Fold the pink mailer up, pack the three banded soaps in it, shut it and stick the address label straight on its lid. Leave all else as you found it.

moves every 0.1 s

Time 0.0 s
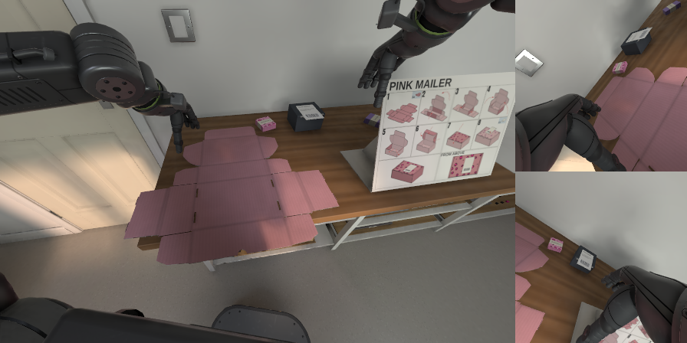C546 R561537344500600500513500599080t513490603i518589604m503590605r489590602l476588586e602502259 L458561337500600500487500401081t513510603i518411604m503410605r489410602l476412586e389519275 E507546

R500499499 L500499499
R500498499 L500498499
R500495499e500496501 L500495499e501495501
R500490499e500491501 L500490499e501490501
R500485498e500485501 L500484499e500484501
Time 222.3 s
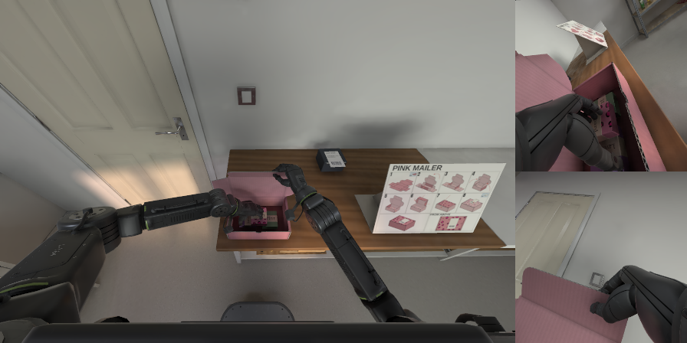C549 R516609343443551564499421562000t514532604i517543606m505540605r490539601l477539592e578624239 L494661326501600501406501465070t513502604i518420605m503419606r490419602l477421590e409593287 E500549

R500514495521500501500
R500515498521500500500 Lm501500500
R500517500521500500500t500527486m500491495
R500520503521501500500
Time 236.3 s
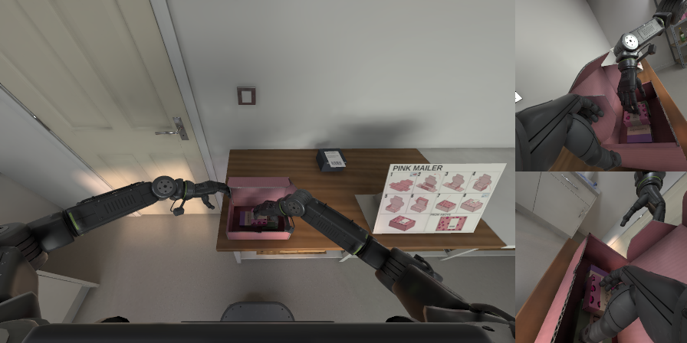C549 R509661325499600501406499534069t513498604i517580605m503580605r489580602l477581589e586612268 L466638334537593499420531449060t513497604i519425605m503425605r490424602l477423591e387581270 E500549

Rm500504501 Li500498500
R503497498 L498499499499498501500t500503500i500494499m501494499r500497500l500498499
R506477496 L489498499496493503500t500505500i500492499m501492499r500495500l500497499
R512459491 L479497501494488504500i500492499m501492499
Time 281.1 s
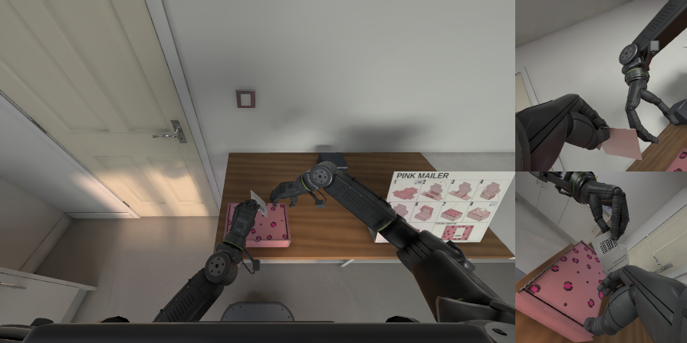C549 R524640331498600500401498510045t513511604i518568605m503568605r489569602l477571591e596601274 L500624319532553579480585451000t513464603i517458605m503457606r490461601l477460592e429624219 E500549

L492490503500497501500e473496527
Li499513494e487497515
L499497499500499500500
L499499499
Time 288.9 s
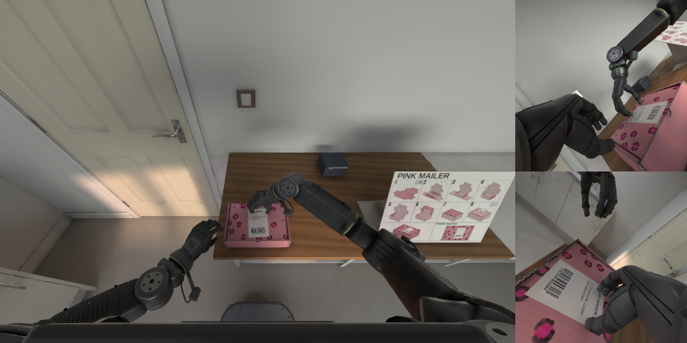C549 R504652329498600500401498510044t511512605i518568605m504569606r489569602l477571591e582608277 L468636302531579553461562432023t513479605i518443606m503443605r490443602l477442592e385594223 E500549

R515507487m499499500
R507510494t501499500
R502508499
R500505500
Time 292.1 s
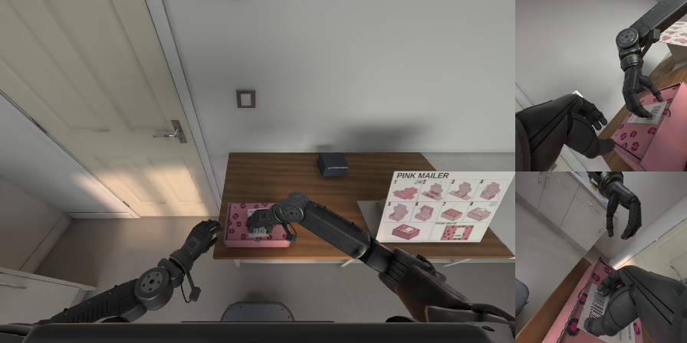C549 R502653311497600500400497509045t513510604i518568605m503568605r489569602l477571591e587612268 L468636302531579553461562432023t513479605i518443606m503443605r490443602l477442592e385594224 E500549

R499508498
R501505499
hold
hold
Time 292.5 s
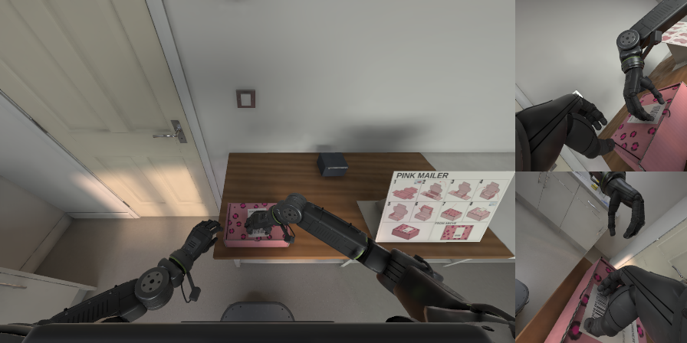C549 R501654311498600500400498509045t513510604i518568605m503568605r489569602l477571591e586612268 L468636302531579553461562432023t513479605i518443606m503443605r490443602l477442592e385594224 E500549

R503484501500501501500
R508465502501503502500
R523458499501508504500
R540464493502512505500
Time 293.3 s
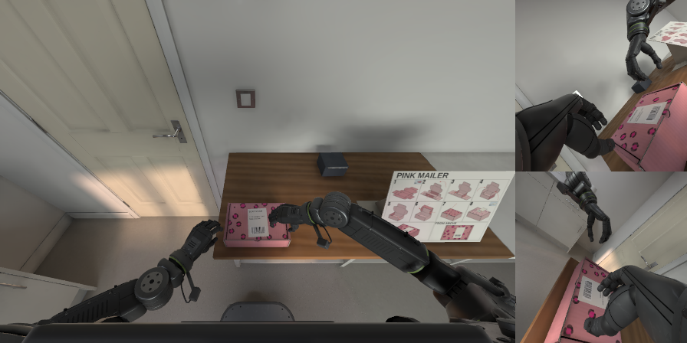C549 R523636308488599505406487531045t513510604i518568605m503568605r489569602l477571591e608601254 L468636302531579553461562432023t513479605i518443606m503443605r490443602l477442592e385594224 E500549

R558478488502516507500
R554479489501515506500
R537484491501510504500
hold
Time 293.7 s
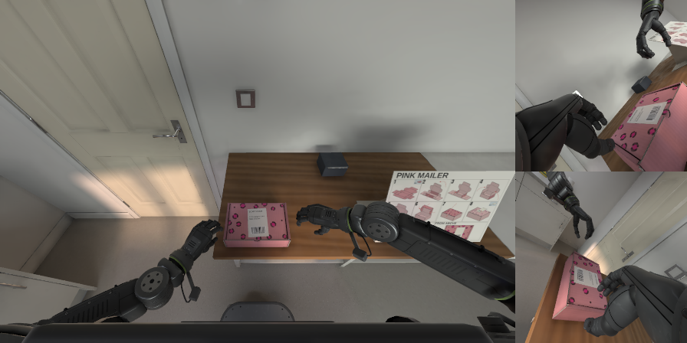C549 R541629304482598510414479547045t513510604i518568605m503568605r489569602l477571591e624580242 L468636302531579553461562432023t513479605i518443606m503443605r490443602l477442592e385594224 E500549

hold
hold
hold
Rt500497500i500503500m500503500r500503500l500502500 L490495501498500501500t499502500i500497500m500497500r500497500l500497500
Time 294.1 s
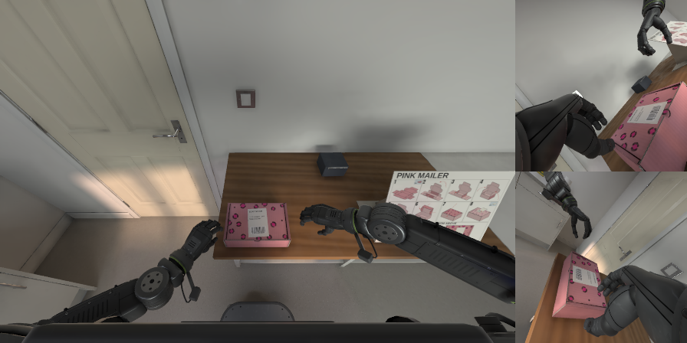C549 R543628304482598510415479548045t513510604i518568605m503568605r489569602l477571591e625578241 L468636302531579553461562432023t513479605i518443606m503443605r490443602l477442592e385594224 E500549

Rt500492500i500508500m500508500r500508500l500505500 L481490503496500503500t499508500i500492500m500492500r500492500l500491500
Rt500488500i500512500m500512500r500512500l500508499 L474487506494500504500t500513500i500487500m500487500r500488500l500486500
Rm500509500 L472487507494500504500t500516500i500484500m500484500r500486500l500485499
Rl500505498 L472488507494499503500t500516500i500484500m500484500r500484500l500486497
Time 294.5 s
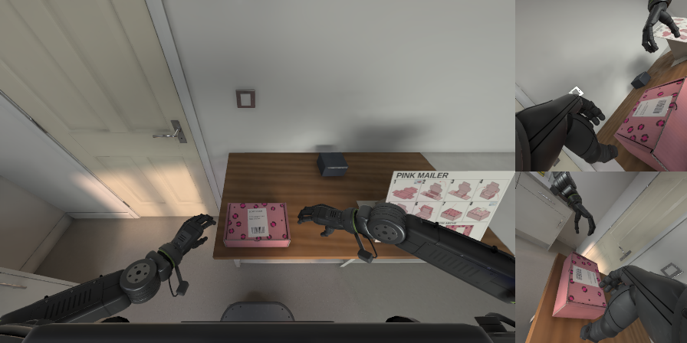C549 R543628304482598510415479548067t512500604i518579605m503579605r489580602l477579590e625578241 L460633304528583548458556428048t513491605i518430606m503430606r490431603l477427592e378583229 E500549

L472487506494499503500
L473487506494499503500
L474487506494500504500
L483491504
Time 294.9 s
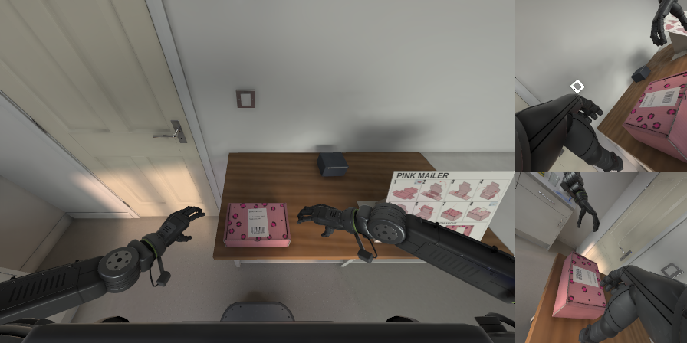C549 R543628304482598510415479548070t512498604i518580605m503581605r489581602l477581590e625578241 L450629306524587542457548424069t512502605i518420606m503419605r490420603l477418589e373567235 E500549

hold
hold
hold
hold
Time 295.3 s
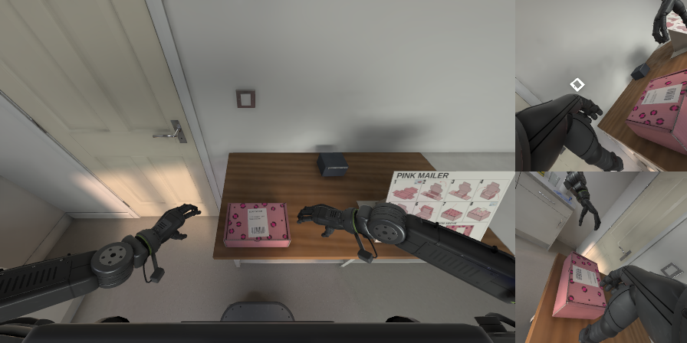C549 R543628304482598510415479548070t512498604i518580605m503581605r489581602l477581590e625578241 L448627307523588541456547423070t512502605i518420606m503419605r490419602l477418589e372563237 E500549

hold
hold
hold
hold
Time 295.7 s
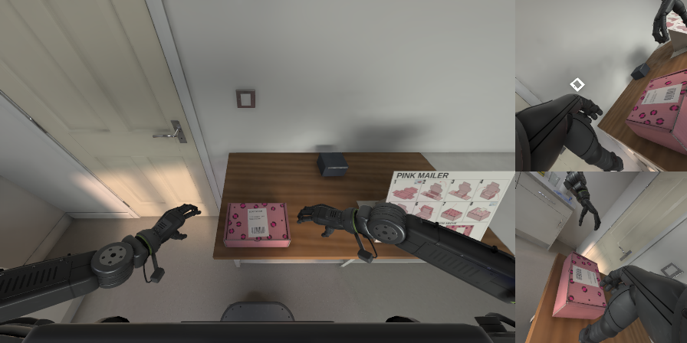C549 R543628304482598510415479548070t512498604i518580605m503581605r489581602l477581590e625578241 L448628307523588541456547423070t512502605i518420606m503419605r490419602l477418589e372563237 E500549

hold
hold
hold
hold
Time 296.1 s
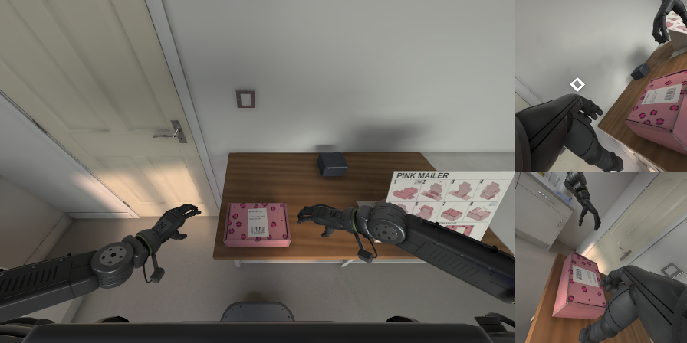C549 R543628304482598510415479548070t512498604i518580605m503581605r489581602l477581590e625578241 L448628307523588541456547423070t512502605i518420606m503419605r490419602l477418589e372563237 E500549

done
